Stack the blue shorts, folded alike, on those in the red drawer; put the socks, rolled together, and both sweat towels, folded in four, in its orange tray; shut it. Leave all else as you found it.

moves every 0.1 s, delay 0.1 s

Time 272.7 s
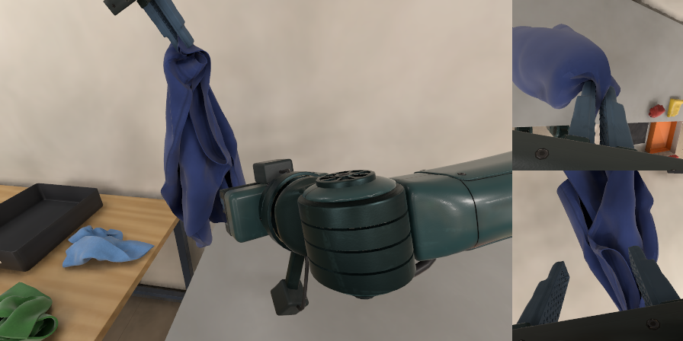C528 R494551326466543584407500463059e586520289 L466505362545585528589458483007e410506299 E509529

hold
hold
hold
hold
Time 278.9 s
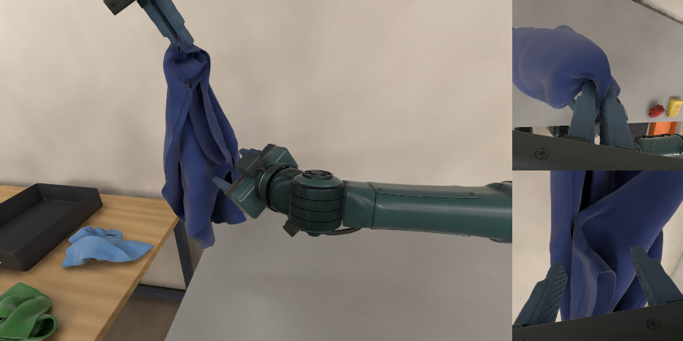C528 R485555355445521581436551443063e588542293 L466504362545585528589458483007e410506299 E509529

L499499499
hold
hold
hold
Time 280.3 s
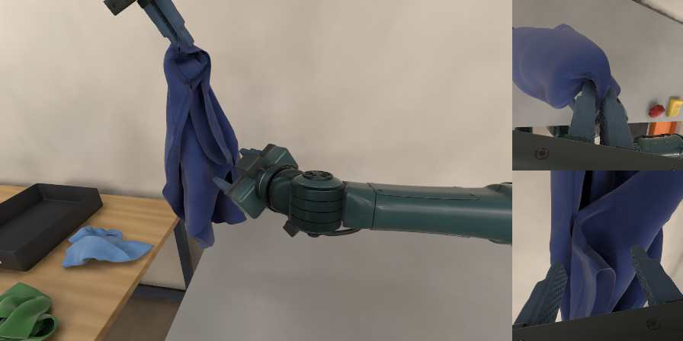C528 R485556355445521581436551443063e588542294 L466505362545585528589458483007e409506299 E509529

R492501510
R491501511
R491501510
R491501510
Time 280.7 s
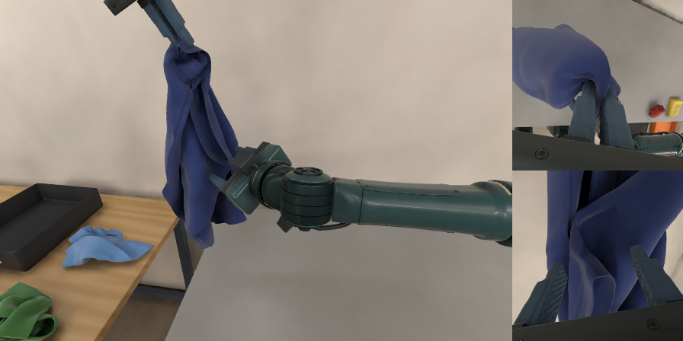C528 R482556359446521581436551443063e583543295 L466505362545585528589458483007e409506299 E509529

R491500511
R492500511
R492501510
R495501505
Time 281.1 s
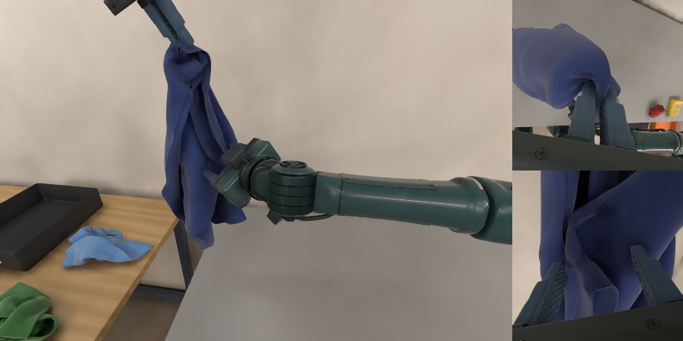C528 R478557364445521581436552443063e579543297 L466505362545585528589458483007e409506299 E509529

R498500501
hold
hold
hold
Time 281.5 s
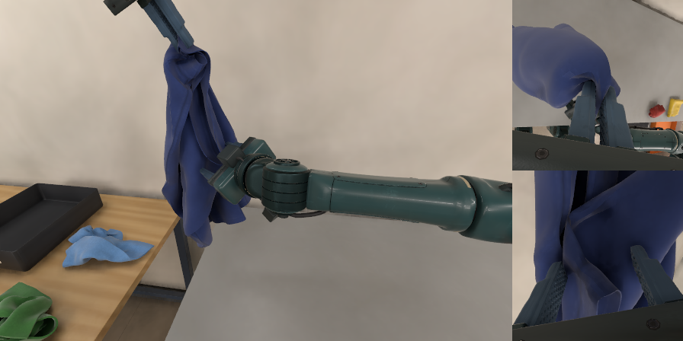C528 R477557365445521581436551443063e578543298 L466505362545585528589458483007e409506299 E509529

R501500500500500500460
R501500500500500500460
R500500500500500500490
R500500500500500500490
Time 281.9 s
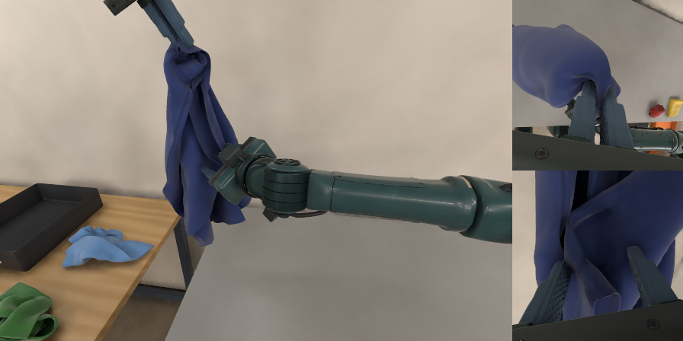C528 R477557365445521581436551443049e578543297 L466505362545585528589458483007e409506299 E509529

R500500499500500500490
R500500499500500500490
hold
hold
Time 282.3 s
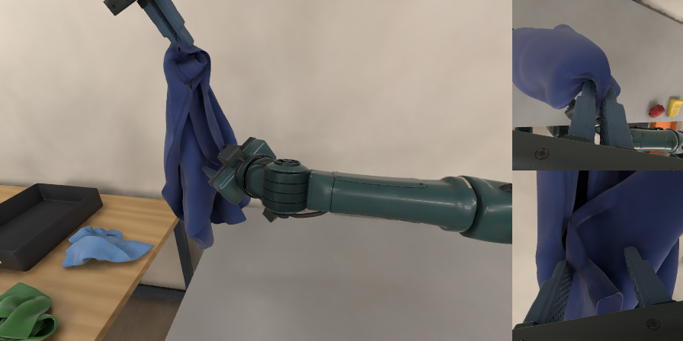C528 R477557364445521581436551443051e578544297 L466505362545585528589458483007e409506299 E509529

R500500500500500500490
R500500500500500500490
R500500500500500500490
R500500500500500500490
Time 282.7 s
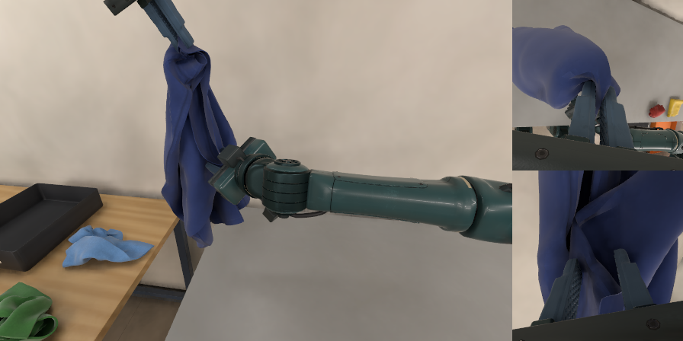C528 R477557365445521581436551443028e578544297 L466505362545585528589458483007e409506299 E509529

R500500500500500500490
R500500500500500500490
R500500500500500500491
R500500500500500500494
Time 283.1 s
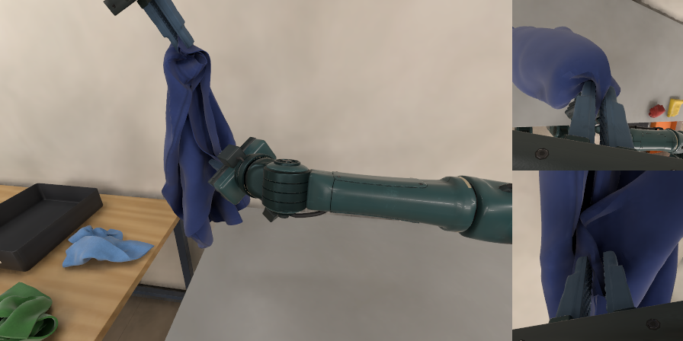C528 R477557365445521581436551443008e578544297 L466505362545585528589458483007e409506299 E509529

hold
hold
R500500499
hold
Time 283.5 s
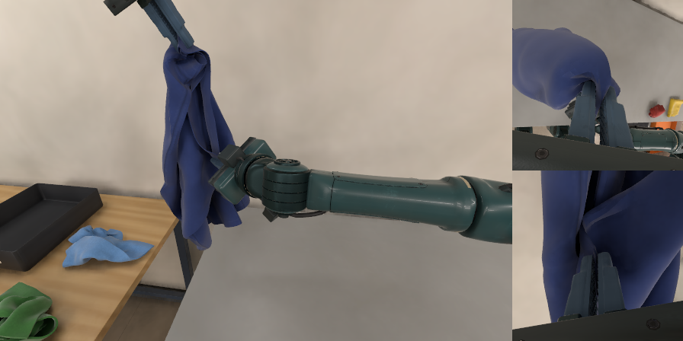C528 R477557365445521581436551443004e578544297 L466505362545585528589458483007e409506299 E509529

hold
hold
hold
hold
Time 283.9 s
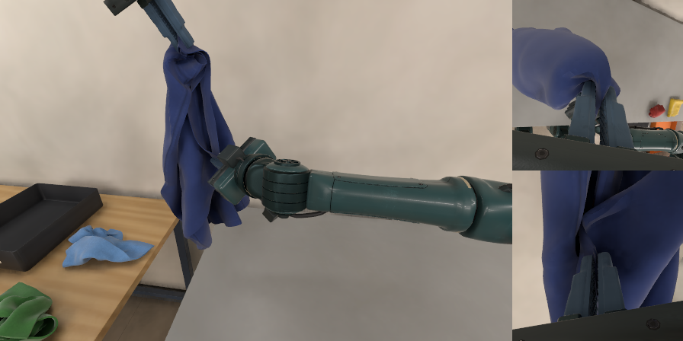C528 R477557365445521581436551443004e578544297 L466505362545585528589458483007e409506299 E509529

hold
hold
hold
hold
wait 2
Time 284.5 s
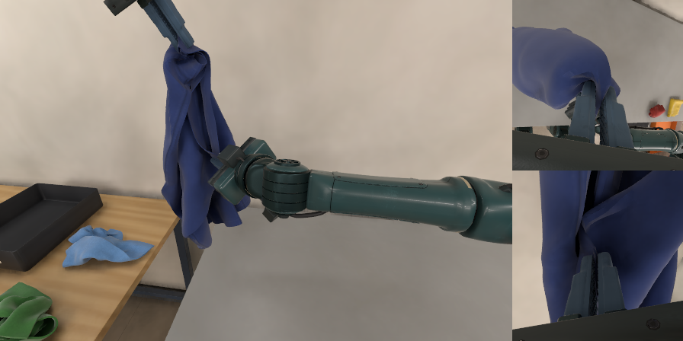C528 R477557365445521581436551443004e578544297 L466505362545585528589458483007e409506299 E509529

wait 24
R507489498499497496500 L496500501501500499500
R513479497498494491500e513459491 L491501501
R516475496498493489500e512449487 L491502500501501499500
R516476496498493489500e510451484 L493503500502501499500
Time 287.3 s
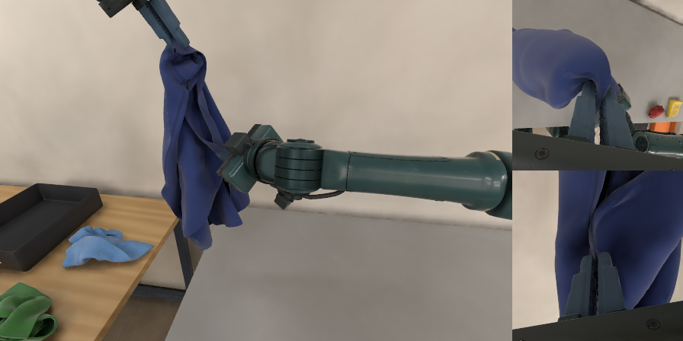C528 R481550364443529577446557438004e582530294 L463506362546584528589457483007e407507298 E509529

R516477496497494489500e507452481 L495504501502500499500
R517477496497494490500e504453478 L495504501501500498500
R517477496497493490500e503458477 L497505500
R518476496498494490500 L498505500501500499500
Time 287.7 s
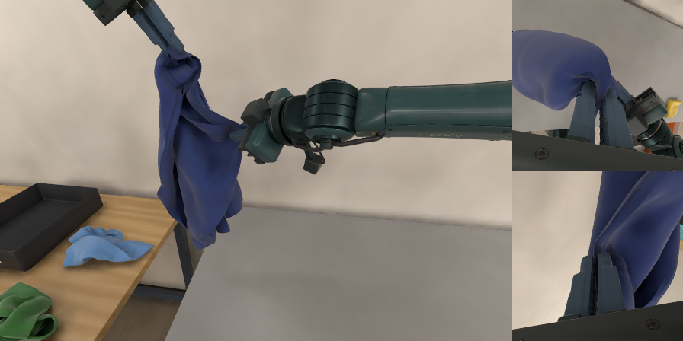C528 R489539362441541569462561431004e585510285 L461508362548583530588456482007e404509298 E509529

R518476495498494490500 L499506499501500499500
R517477494497494490500 L500507499501501498500
R517478494497494491500 L503507499501501498500
R518478493498494492500 L505508498501501498500
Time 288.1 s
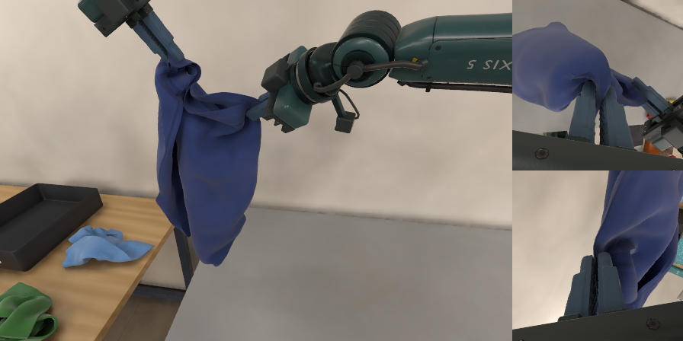C528 R497529359442552562477563426004e588505280 L462511362550581530587454481007e401512297 E509529

R520478493498495492500 L507510497501501498500
R520478492498495492500 L509511497500502498500
R519477492499495492500 L511512496500502497500
R520478492499495492500 L513513495501501497500
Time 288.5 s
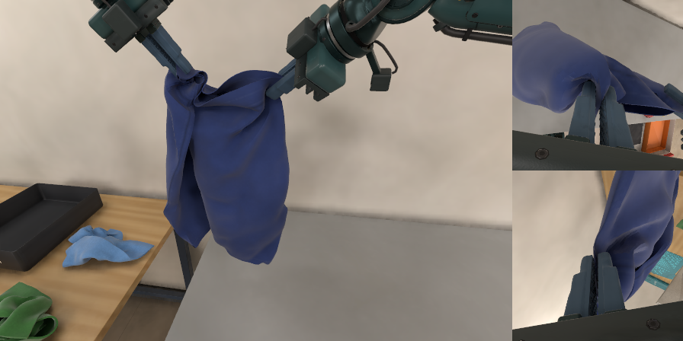C528 R505519356443560556491563423004e591505278 L466516361553579529585451479007e398516298 E509529

R519478491498496493500 L513512495501501498500
R519477491498496493500 L514512495500501498500
R519478492498495492500 L516513495500501498500e498503500
R519479492498495492500 L517513494501501497500
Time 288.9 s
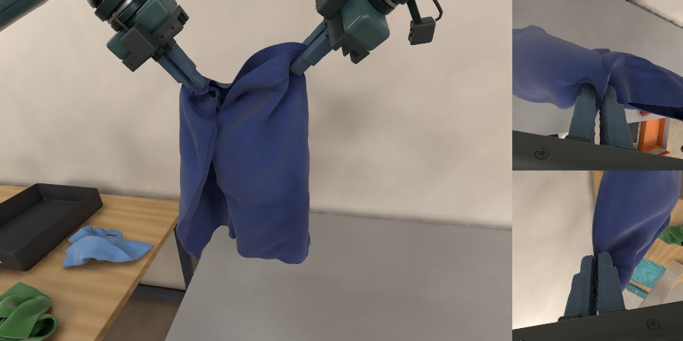C528 R514509352447568550504561421004e591502276 L472522359556578529583449478007e397518298 E509529

R517479492499496493500 L518512493501501497500
R516479493499496494500 L519512493500501496500
R516479493498496494500 L523512493499502495500
R515480494498496494500 L526512492499502495500
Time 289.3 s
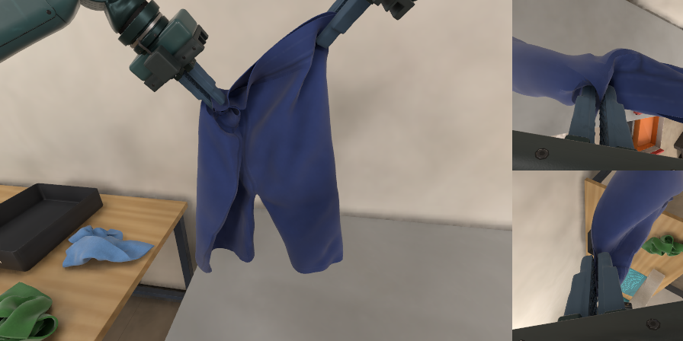C528 R522500349451575545515558420004e589498274 L481528356561574528579444476007e397521299 E509529

R515479494499497494500 L529512491499501495500
R514480494499497494500 L528511491499501496500
R509488496 L517507494
R503495499 L505504498500500499500
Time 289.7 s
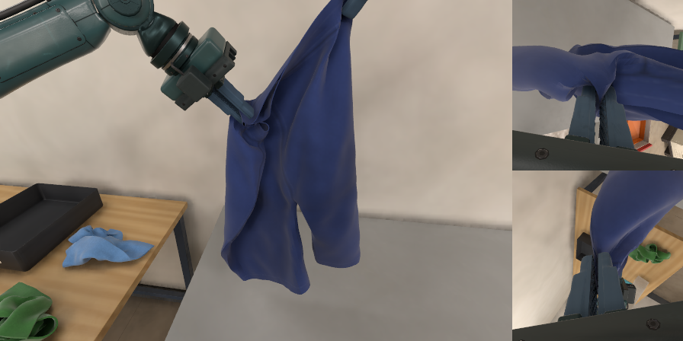C528 R527493347455579542524556420004e584495274 L493532353566571527575439475007e399523302 E509529

hold
hold
hold
hold
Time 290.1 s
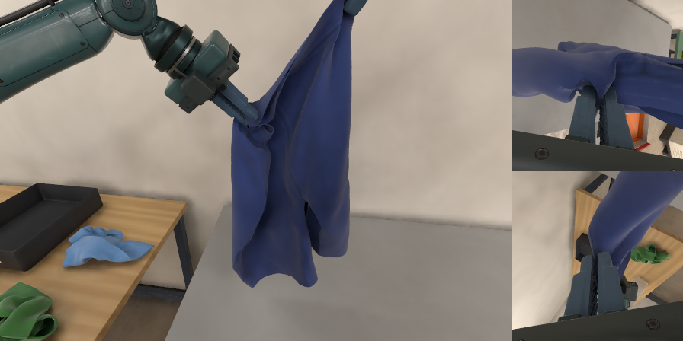C528 R527493347455579542523556420004e584495274 L493532353566570527575439475007e399524302 E509529

L500499500500500500500
hold
hold
hold
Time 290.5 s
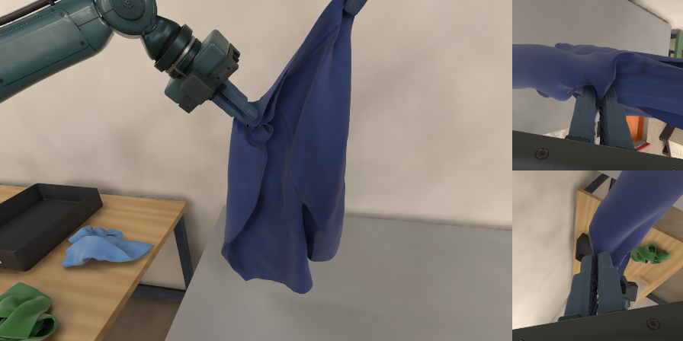C528 R527493347455579542523556420004e584495274 L493532353566570527575438475007e399524302 E509529

L500501500500500500540
L499501500500500500540
L498501501499499501540
L499500500499499501540
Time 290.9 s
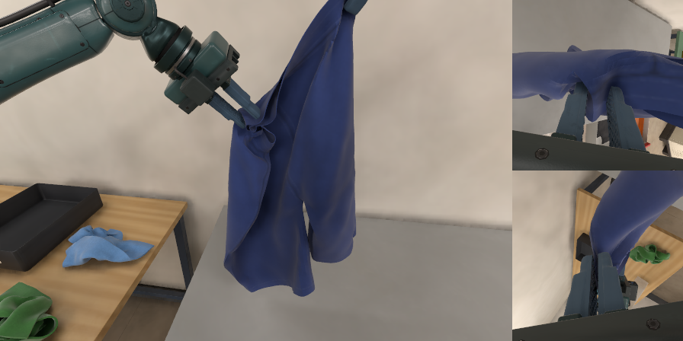C528 R527493347455579542523556420004e584495274 L492533353566571526575439476029e399524302 E509529

L500500500500500500535
hold
hold
hold
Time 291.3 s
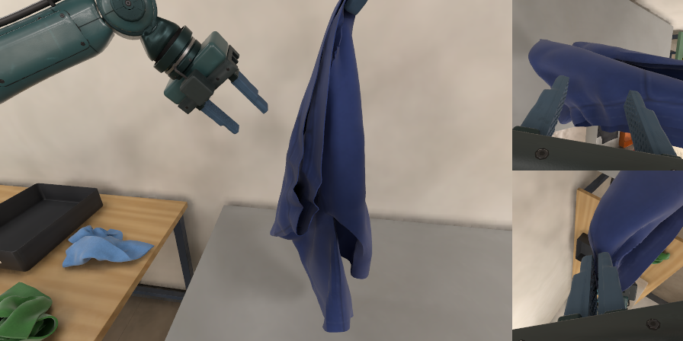C528 R527493347455579542523556420004e584495274 L492533353566571526575439476064e399524302 E509529

hold
L499500500
L496500499
L490500497501499499500
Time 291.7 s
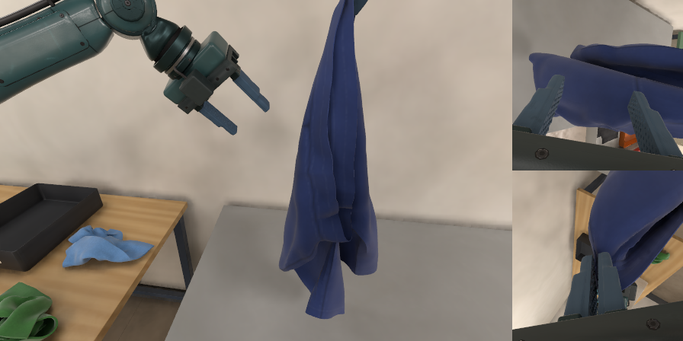C528 R527493347455579542523556420004e584495274 L492533353566571526575439476064e398524301 E509529

L481499494503499498500
L469500488504499498500
L462500483505499498500
L466501483506499498500
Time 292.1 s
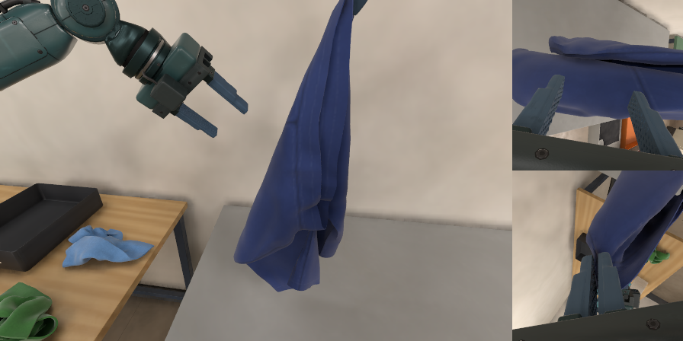C528 R527493347455579542523556420004e584495274 L479533348567567532574438474064e387528293 E509529

L475502486507500499500
L484504490510503501500
L491505492514505502500
L493507493515506503500
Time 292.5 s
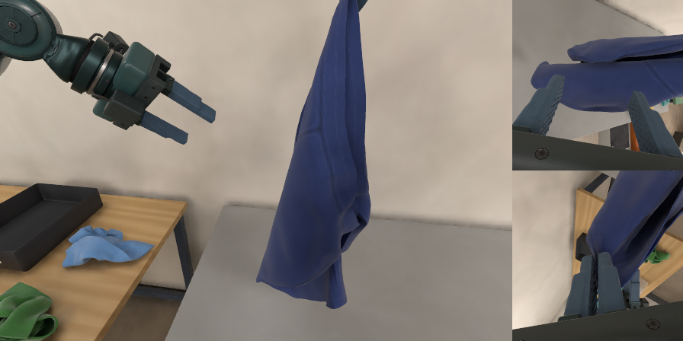C528 R527493347455579542523556420004e584495274 L471534343568561540573443462064e378533284 E509529

L494509493515506503500
L494510493516506503500
L495512493516506503500
L495515494515506502500
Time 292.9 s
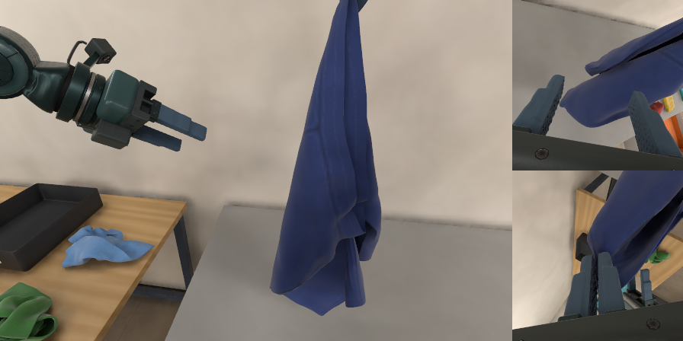C528 R527493347455579542523556420004e584495274 L469539340569554548571459443064e373538277 E509529

L496517495515506502500
L497518496515505503500
L497520496516505503500
L498521496516506502500
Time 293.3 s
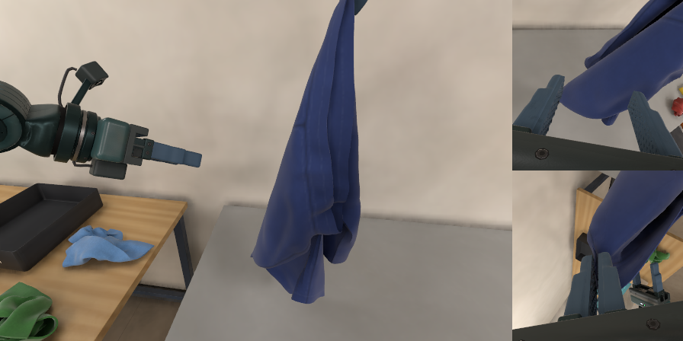C528 R527493347455579542523556420004e584495274 L467547338571545553567478429064e369543268 E509529

L498522497515506502500
L499524499515505503500
L500522500514505503500
L500513499508503501500
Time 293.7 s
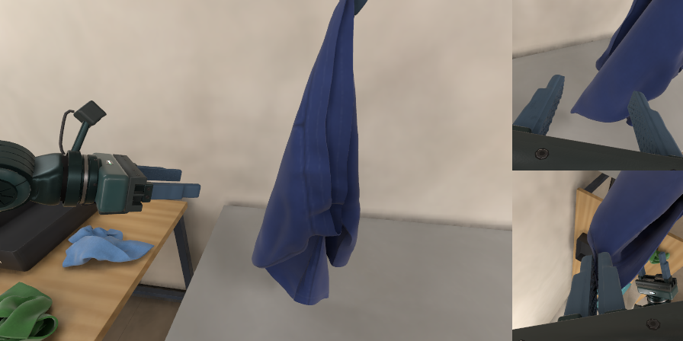C528 R527493347455579542523556420004e584495274 L467557337575536556561498421064e367545262 E509529

hold
hold
hold
hold
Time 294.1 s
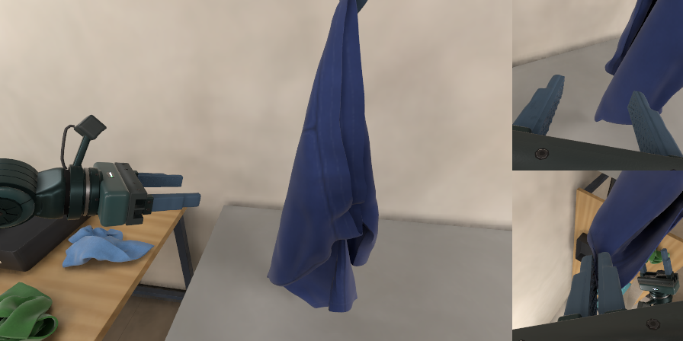C528 R527493347455579542523556420004e584495274 L467558337575535557561499420064e366546261 E509529

hold
hold
hold
hold
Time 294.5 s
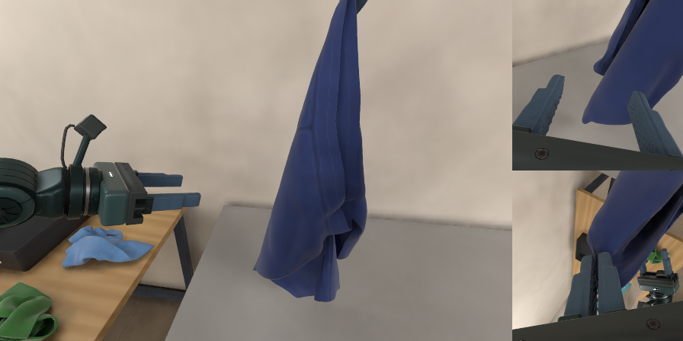C528 R527493347455579542523556420004e584495274 L467558337575535557561499420064e366546261 E509529

hold
hold
hold
hold
